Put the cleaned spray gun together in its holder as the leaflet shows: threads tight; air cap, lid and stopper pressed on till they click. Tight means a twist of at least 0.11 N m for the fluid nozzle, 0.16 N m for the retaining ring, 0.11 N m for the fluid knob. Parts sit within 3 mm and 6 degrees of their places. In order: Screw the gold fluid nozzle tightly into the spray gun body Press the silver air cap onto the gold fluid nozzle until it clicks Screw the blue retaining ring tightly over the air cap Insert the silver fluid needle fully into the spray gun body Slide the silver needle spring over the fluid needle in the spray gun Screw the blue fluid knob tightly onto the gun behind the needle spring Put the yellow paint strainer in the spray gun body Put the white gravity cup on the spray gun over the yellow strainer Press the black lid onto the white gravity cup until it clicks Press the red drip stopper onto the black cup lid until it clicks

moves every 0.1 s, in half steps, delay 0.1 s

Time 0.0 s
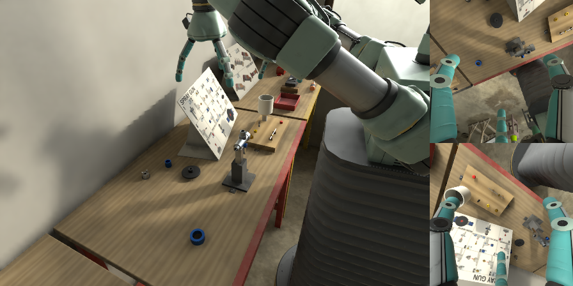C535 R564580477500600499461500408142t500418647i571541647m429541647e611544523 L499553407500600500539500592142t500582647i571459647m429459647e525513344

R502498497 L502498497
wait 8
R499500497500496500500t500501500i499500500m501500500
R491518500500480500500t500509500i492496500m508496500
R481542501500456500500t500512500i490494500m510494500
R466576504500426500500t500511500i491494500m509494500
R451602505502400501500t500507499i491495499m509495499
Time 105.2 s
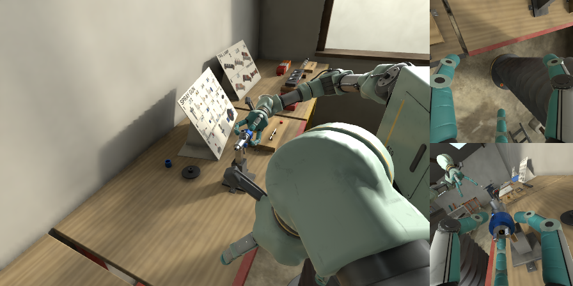C535 R527620435455499411449582525050t500467646i529517646m472516647e620595487 L525588307498592539520463590142t500582647i571459647m429459647e550553221

R501496498529500558500e517604454
R502498501526502551500e514622439
R503498502524502548500e505634422
R503500504517504535500e497610432
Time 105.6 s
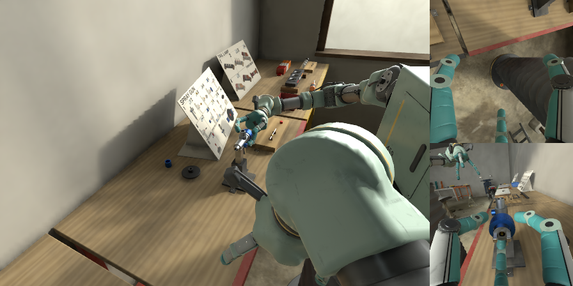C535 R527620435456499410426557535050t500467646i529517646m472516647e622608481 L525588307498592539520463590142t500582647i571459647m429459647e550553221

R503498504511504522500
R503500504
R502498501503500504500
R502498501
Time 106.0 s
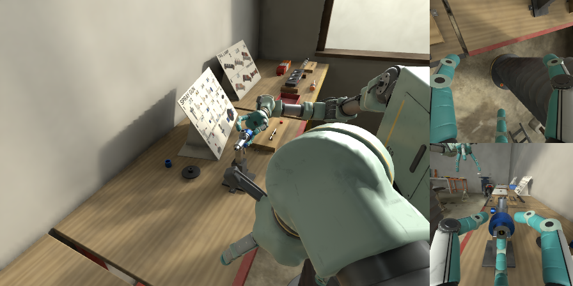C535 R527620435455499411420546540050t500467646i529517646m472516647e623621473 L525588307498592539520463590142t500582647i571459647m429459647e550554221

hold
hold
R501496498t500502500i498499500m503499500
R502496497t500504500i496498500m504498500
R500496496m504498500
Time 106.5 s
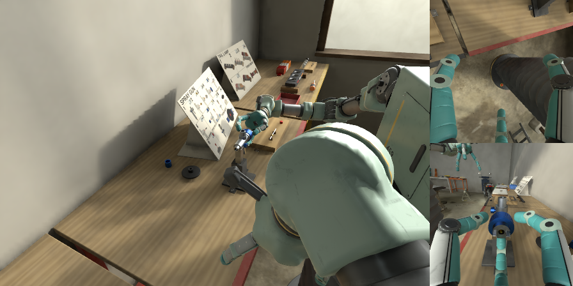C535 R527620435455499411420545539049t500467646i528516646m472516646e623621473 L525588307498592539520463590142t500582647i571459647m429459647e550554221

Rt500504500i496498500m504497500
R500498496497500494500t500504500i496498500
R502496497490500481500t500502500i497498499m504498499
R502496497473500446500t500509496i487492494m513492494
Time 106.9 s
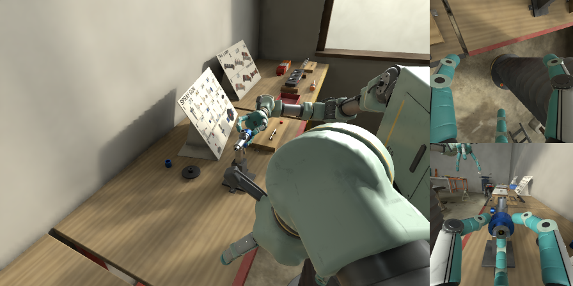C535 R527620435455499410420546539040t500472646i524514647m476514647e622621473 L525588307498592539520463590142t500582647i571459647m429459647e550554221

R503496499454500410500t500515494i480489490m520488490
R503496499439500381500i482490491
R503496499430498364500t500515494i481489491m520487490
R503496499426498358500
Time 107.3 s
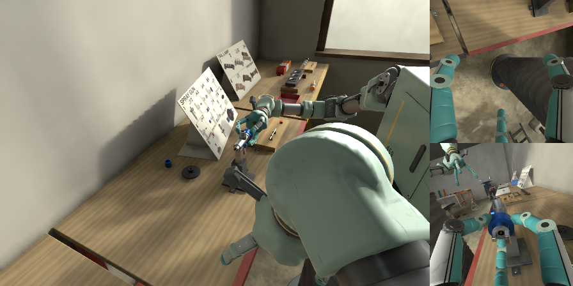C535 R527620435455499411442576528037t500474646i523513645m478514646e623619475 L525588307498592539520463590142t500582647i571459647m429459647e550554221

R503498499426498355500t500514494i481490491m519487490
R503498499426498355500
R503496499426498355500
R503496499426498355500
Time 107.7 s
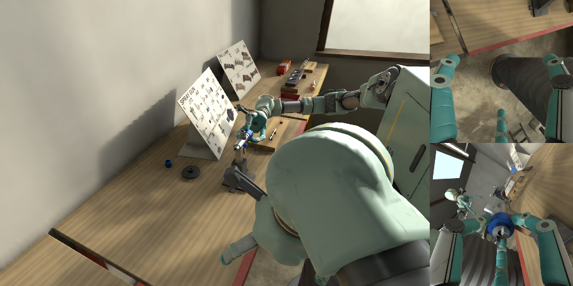C535 R527620435456499410510599494037t500474646i523513645m478514646e623614478 L525588307498592539520463590142t500582647i571459647m429459647e550554221

R503496499427498353500
R503496499428498354500
R503496499426498355500
R503496499427498356500
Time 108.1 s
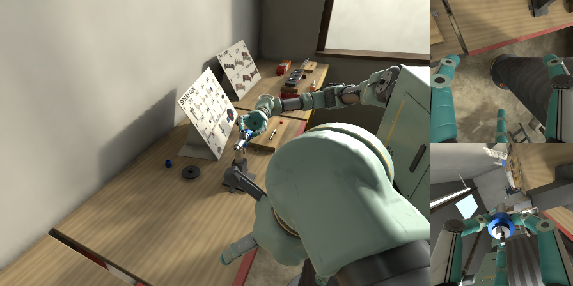C535 R527620435456499410573558463037t500474646i523513645m478514646e622608481 L525588307498592539520463590142t500582647i571459647m429459647e550554221

R503498499426498355500
R503498499426498355500
R503498499427498353500m518486490
R503498499427498353500
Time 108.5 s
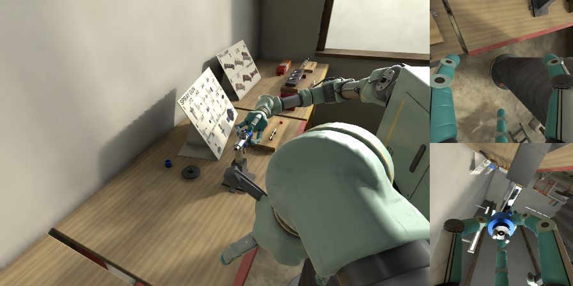C535 R527620435456499410588479457037t500474646i523513645m478514646e621602484 L525588307498592539520463591142t500582647i571459647m429459647e550554221

R503496499427498353500
R503498499426498355500
R503498499426498355500
R501498498426498355500
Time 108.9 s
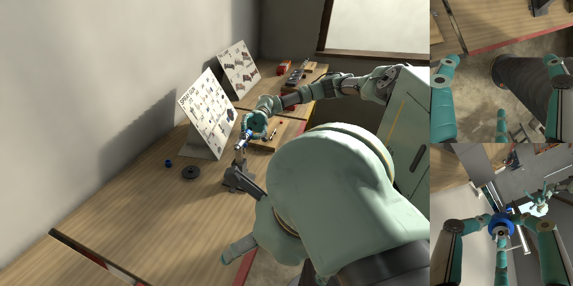C535 R527620435455499411545413478037t500473646i522513645m477513646e620597486 L525588307498592539520463591142t500582647i571459647m429459647e550554221

R501498498426498355500
R501498498426498355500
R501498498426498355500
R503498499426498355500
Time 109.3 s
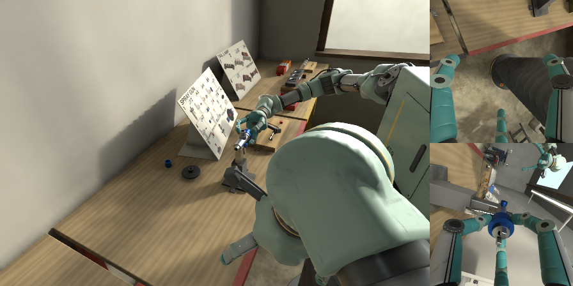C535 R527620435455499411473405515037t500473646i522513645m477513646e619594487 L525588307498592539520463590142t500582647i571459647m429459647e550554221

R503496499426498355500
R503496499426498355500
R504496497426498355500
R504498497426498355500
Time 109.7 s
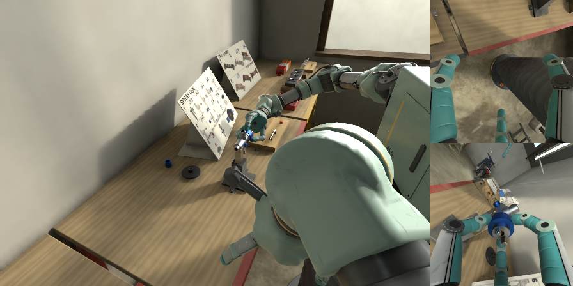C535 R527620435455499411419459541037t500473646i522513645m477513646e617591488 L525588307498592539520463591142t500582647i571459647m429459647e550554221

R504496497426498358500
R503498499436498374500
R503496499445498393500
R503496499458498419500e485482503
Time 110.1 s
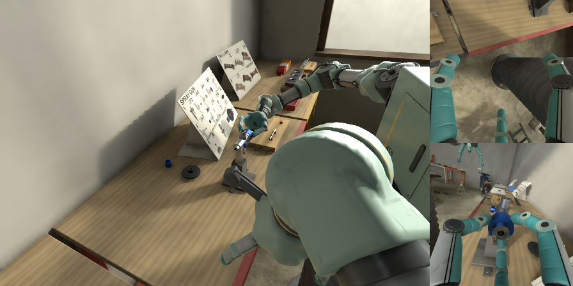C535 R527620435455499411417538541037t500473646i523512645m478514646e616588488 L525588307498592539520463591142t500582647i571459647m429459647e550554221

R503496499468498438500t500515494i479493491m516483490e477472503
R503496499480500459500
Ri476496491m513480491
Ri475498491m512479491e490488501
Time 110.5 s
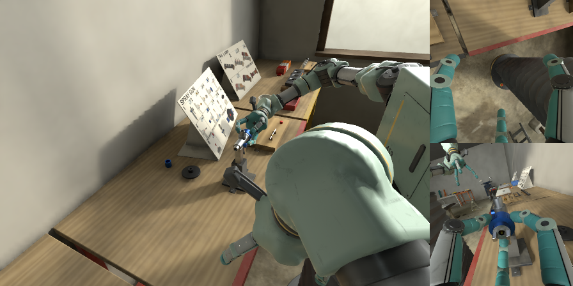C535 R527620435455499410437572530037t500474646i526509646m481517645e614585489 L525588307498592539520463591142t500582647i571459647m429459647e550553221

Rt500514494m511478490
Ri476500491m511477490
Ri477501491m511476490
Ri477502491
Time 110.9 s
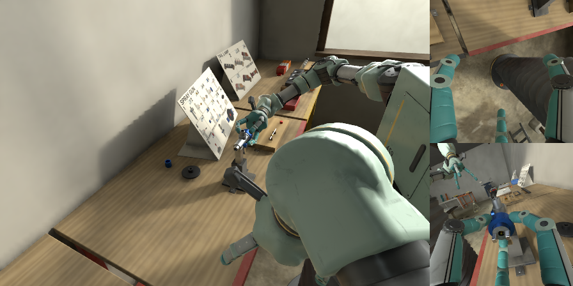C535 R527620435455499411440575529037t500474645i524509646m479516646e613583489 L525588307498592539520463591142t500582647i571459647m429459647e550554221

Rt500511496i479501493m512482492
Rt500505499i492499498m505493498
Rt500499500i501500500m500501500
Rt500498500i501501500m499501500
Rt500497500i502502500m498501500
Rt500497500i502503500m497501500
R501496498t500496500i504505500m495502500
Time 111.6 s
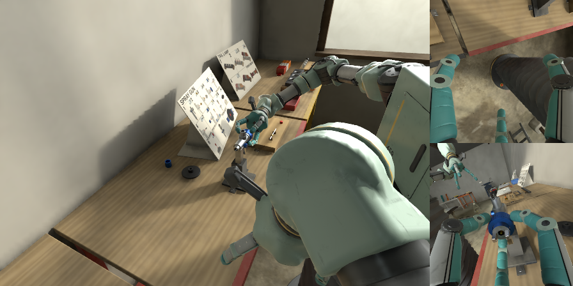C535 R527620435455499411441575529042t500470646i527510646m476517646e613583489 L525588307498592539520463590142t500582647i571459647m429459647e550554221

Ri503506500m495501500
Rt500497500m496500500
hold
Ri500502500
hold
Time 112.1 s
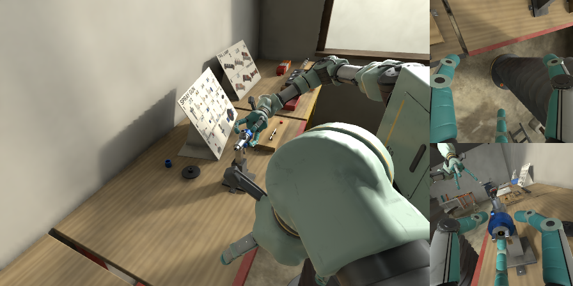C535 R527620435455499411441575529053t500466646i530517646m471517646e613583489 L525588307498592539520463590142t500582647i571459647m429459647e550554221

hold
Rm501499500
R502498501t500504499i495497499m506496498
R503498502t500501500i499499500m501499500
R503498502503500506500t500503500i495498499m505497499
R503498502517500535500t500499501i501501501m498501501
R503496502535500568500
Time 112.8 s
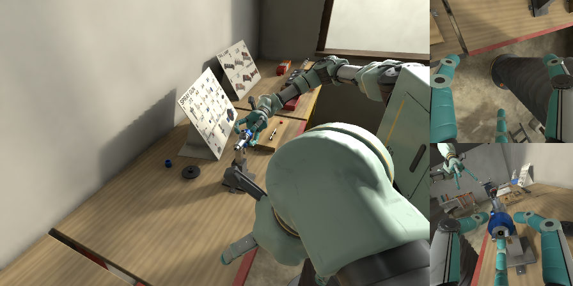C535 R527620435455499411441575529047t500468646i527516646m474515646e614583489 L525588307498592539520463590142t500582647i571459647m429459647e550554221

R503496499549500596500m497502501
R503498499556502612500
R502498497559502618500
R501498498559502616500
